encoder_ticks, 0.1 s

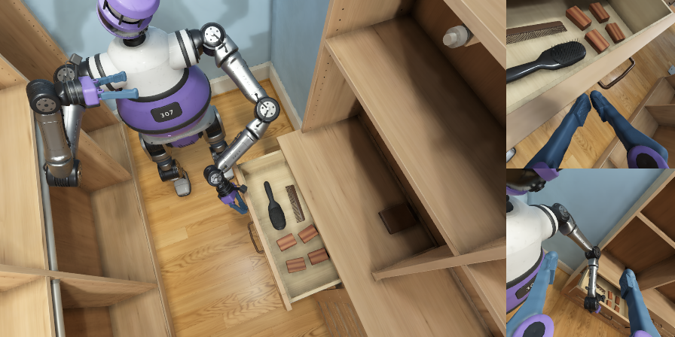R joints 75 19 -16 123 -69 85 -10, 281 -46 1400, -13 93 -36, 92 24 30, 100. L joints 64 22 -93 84 24 -82 -34, 600 161 867, 60 32 -74, 79 -40 46, 2. Torso joints 308. Camera 945 117 2107, -37 11 -92, 35 94 -3
2904,2268,1865,3447,1258,3020,1939,100,2779,2302,991,3006,2321,1115,1660,2,308

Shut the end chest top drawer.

2905,2267,1863,3446,1258,3020,1940,100,2779,2377,986,3043,2307,1132,1666,6,308
